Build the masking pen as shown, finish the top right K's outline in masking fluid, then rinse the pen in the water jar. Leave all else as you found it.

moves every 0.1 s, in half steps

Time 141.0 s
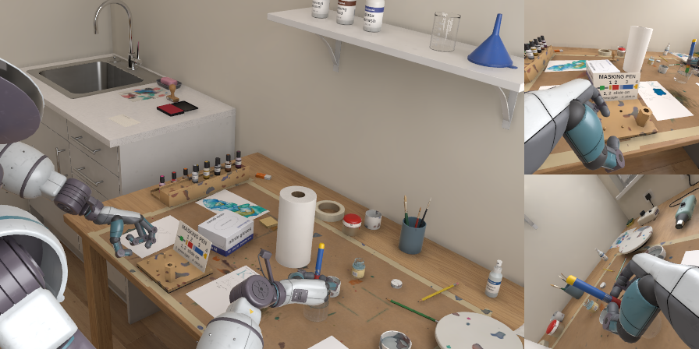C526 R549745589532531590593508464000t524541633i527571635m508551581e465757448 L422757629542580457428500431027t524475633i525409635m508446593e275668644

R525500487
R526498505
R520500519
R503500526e507496525
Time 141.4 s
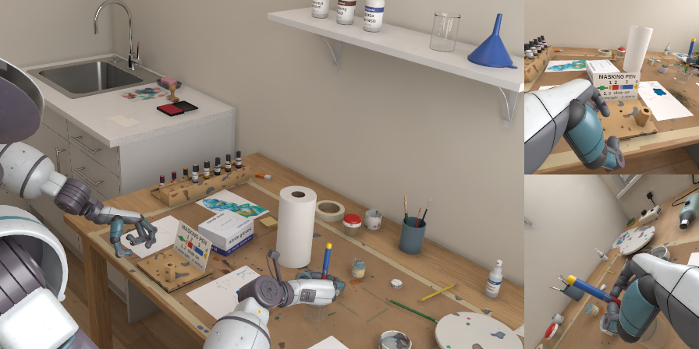C526 R554745591532531590593509464000t524541633i527571635m508551581e467756449 L422757629542580457428500431027t524475633i525409635m508446593e275668644

R488500524
R476498511
R470500496
R480500481
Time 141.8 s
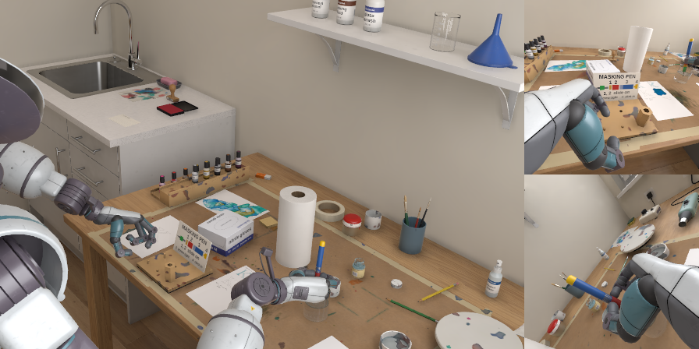C526 R549745592532531590593509464000t524541633i527571635m508551581e466757451 L422757629542580457428500431027t524475633i525409635m508446593e275668644

R495500474
R514500477
R525500487e515488487
R528500503e519488503
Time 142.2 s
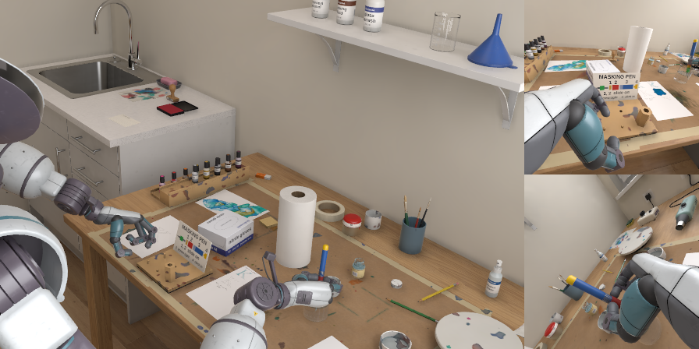C526 R551745588532531590593509464000t524541633i527571635m508551581e466756446 L422757629542580457428500431027t524475633i525409635m508446593e275668644

R522500519e514492519
R503500526
R486500525
R474500511
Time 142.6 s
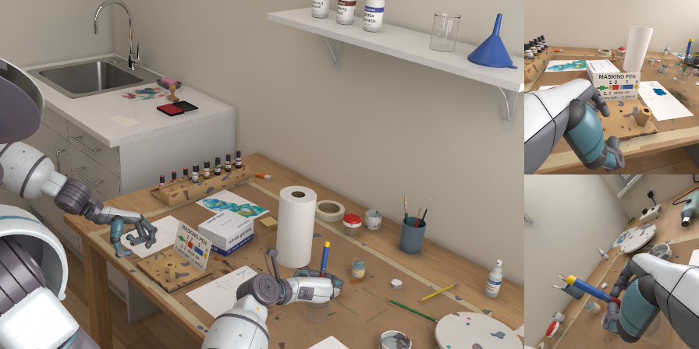C526 R552745593532531590593509464000t524541633i527571635m508551581e467756451 L422757629542580457428500431027t524475633i525409635m508446593e275668644

R472498497
R481498483
R494500473
R512500476e509492474
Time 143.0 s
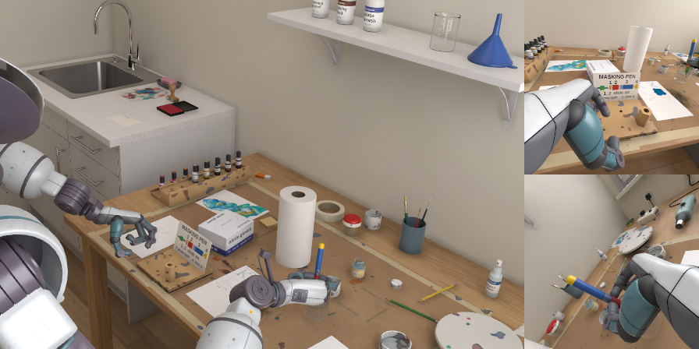C526 R549745589532531590593509464000t524541633i527571635m508551581e465757448 L422757629542580457428500431027t524475633i525409635m508446593e275668644

R525500487
R528500505
R522500519
R503500526
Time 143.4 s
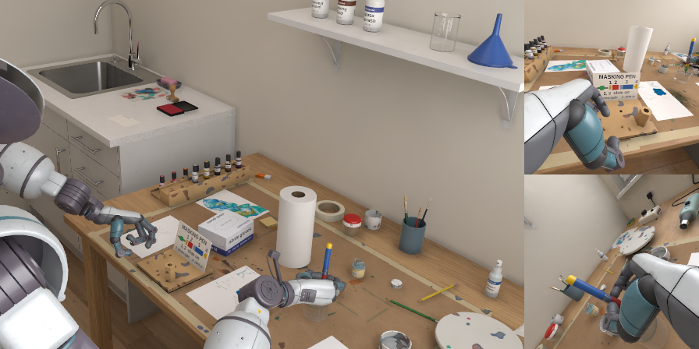C526 R554745590532530590593509464000t524541633i527571635m508551581e467755449 L422757629542580457428500431027t524475633i525409635m508446593e275668644

R486500525
R474498511e493504506
R472498495
R482500480
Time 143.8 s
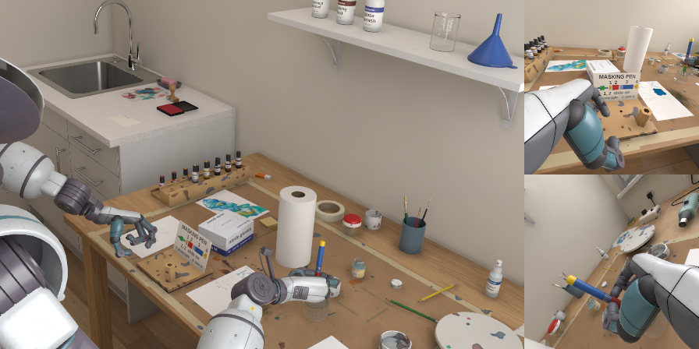C526 R549745592532531590593508464000t524541633i527571635m508551581e466756450 L422757629542580457428500431027t524475633i525409635m508446593e275668644

R495502474
R512500478
R525500487
R528500503
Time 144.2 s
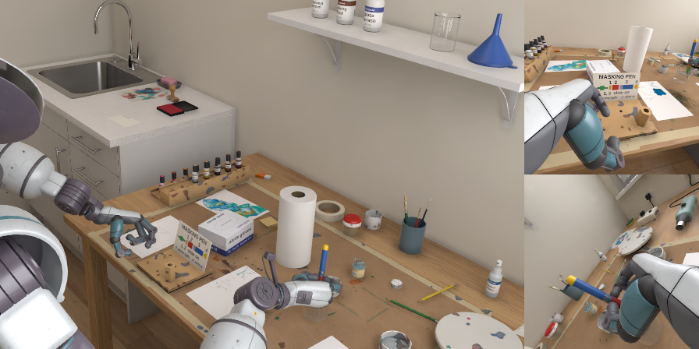C526 R552745588532531590593509464000t524541633i527571635m508551581e466756447 L422757629542580457428500431027t524475633i525409635m508446593e275668644

R522500519e516490518
R503498526
R488500524
R478500510
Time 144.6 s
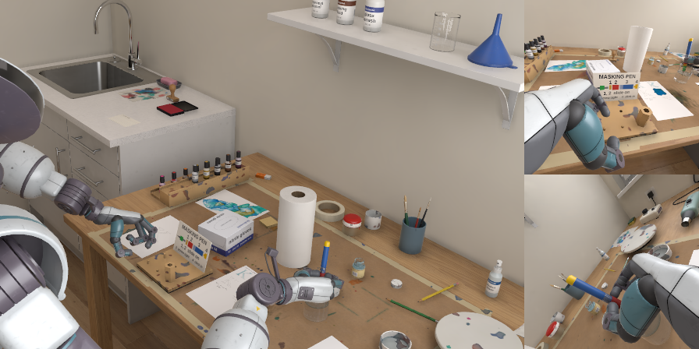C526 R552745593532531590593509464000t524541633i527571635m508551581e467756451 L422757629542580457428500431027t524475633i525409635m508446593e275668644

R478498494
R485500490
hold
hold
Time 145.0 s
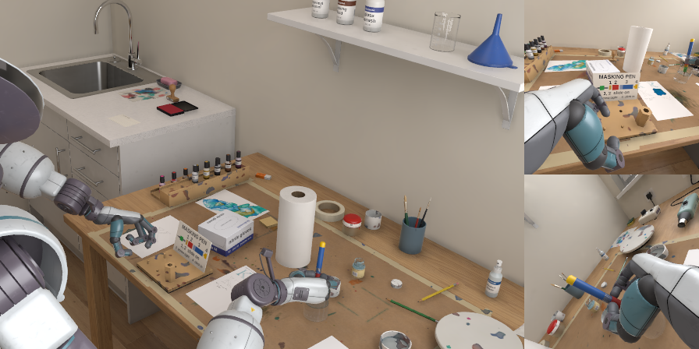C526 R550745591532531590593509464000t524541633i527571635m508551581e465757450 L422757629542580457428500431027t524475633i525409635m508446593e275668644

R501500502
hold
L500500500
hold
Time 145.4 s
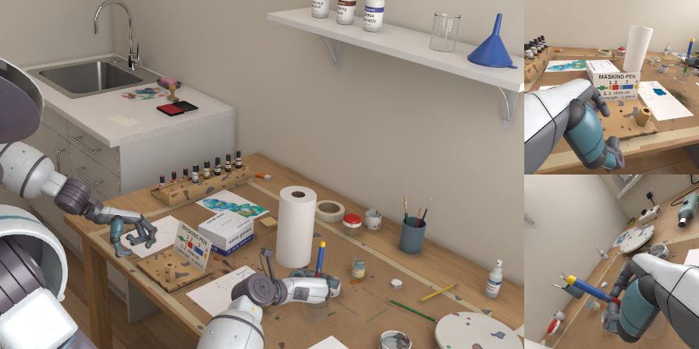C526 R550745592532531590593509464000t524541633i527571635m508551581e465757450 L422757629542580457428500431027t524475633i525409635m508446593e275668644

R500488500
R500468500e516490500
R500444500e526482503
R500424500e531476508
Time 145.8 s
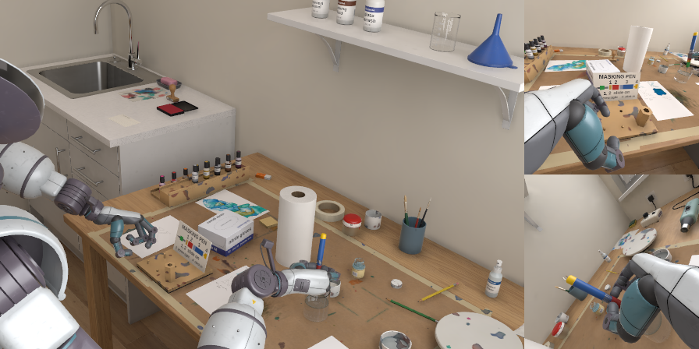C526 R550739592532531590593509464000t524541633i527571635m508551581e468755450 L422757629542580457428500431027t524475633i525409635m508446593e275668644

R482424495500498500500e522482498
R450450485502494501500e502496479
R425476477504492501500e483510461
R414490474506490498500e472516454
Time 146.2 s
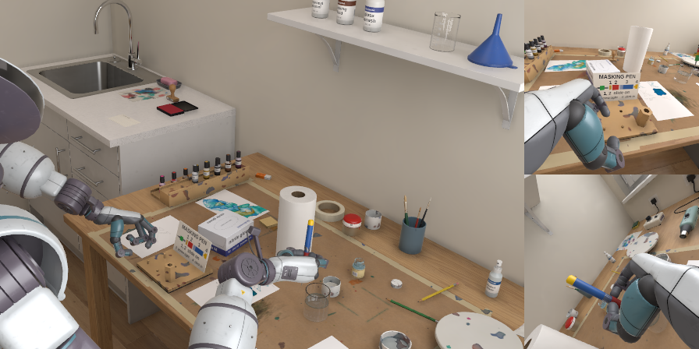C526 R538726588528529591594509468000t524541633i527571635m508551581e469754446 L422757629542580457428500431027t524475633i525409635m508446593e275668644

R409498473506490498500e466518451
R408500474504490501500e464518452
R408500476504490501500e464516454
R408502476506490498500e464516452
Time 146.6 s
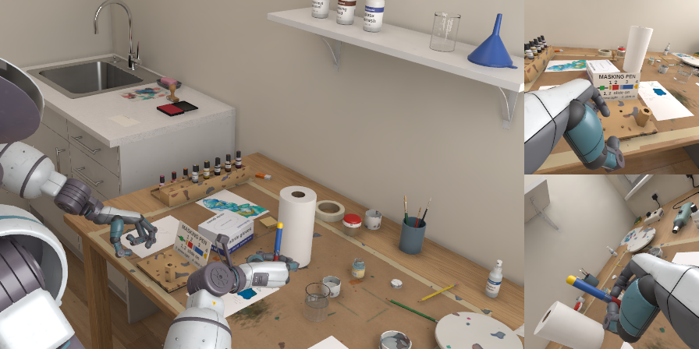C526 R518726583522526594596510475000t524541633i527571635m508551581e462757437 L422757629542580457428500431027t524475633i525409635m508446593e275668644

R408502476506488498500e462514453
R406500476506488500500e461514457
R406500483506488500500e461512463
R406502491506488500500e461514472
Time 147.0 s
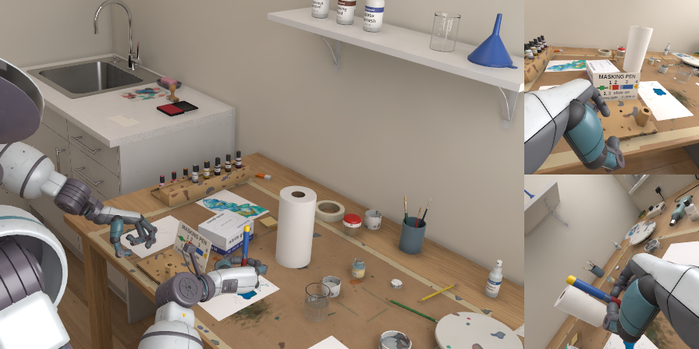C526 R497726578514521597598511483000t524541633i527571635m508551581e453761428 L422757629542580457428500431027t524475633i525409635m508446593e275668644

R407500503506488500500e462516484
R409500515508486500500e462518498
R414500533508484500500e466520514
R419502545508484500500e471522529
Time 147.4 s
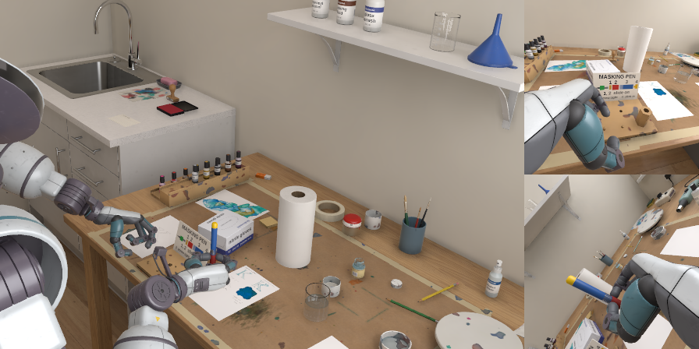C526 R477726583504516599599511494000t524541633i527571635m508551581e445765427 L422757629542580457428500431027t524475633i525409635m508446593e275668644

R429500557508486498500e476520542
R436500568506486498500e482518553
R442500574506486500500e488516560
R447502577508486500500e491516563
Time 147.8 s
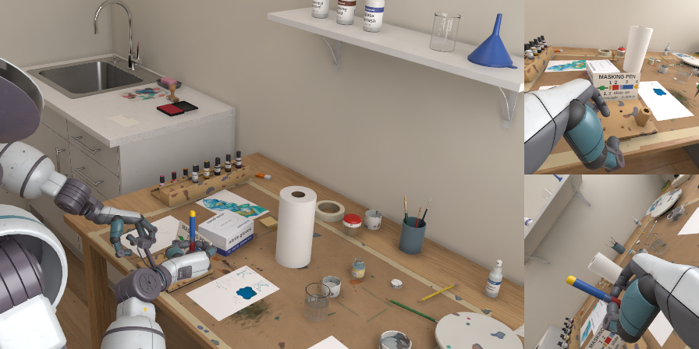C526 R462726598495511599599510504000t524541633i527571635m508551581e440769439 L422757629542580457428500431027t524475633i525409635m508446593e275668644

R449502579508486500500e489514563
R451504576506486500500e488510561
R452514567506488500500e481508551
R453528555504490499500e470512535
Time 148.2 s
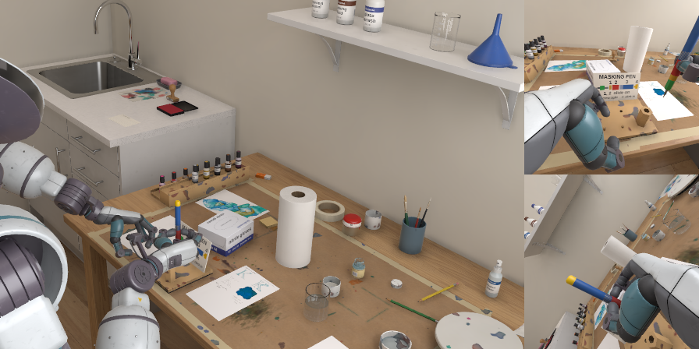C526 R451728614486506599599509514000t524541633i527571635m508551581e436772452 L422757629542580457428500431027t524475633i525409635m508446593e275668644

R460534536502494499500e468512519
R472532518e473510506
R485522506
R494510500
